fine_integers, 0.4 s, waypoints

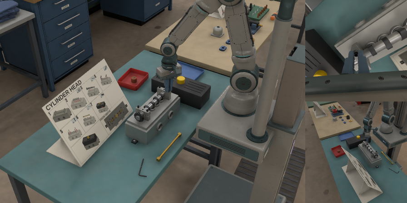R 386 106 156, 0 0 -100, 49 87 0, 8. Camera -289 1296 1144, 43 -66 -61, -84 -54 0
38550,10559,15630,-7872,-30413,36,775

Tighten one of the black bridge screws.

38489,10561,15684,-21017,-23395,-3,0
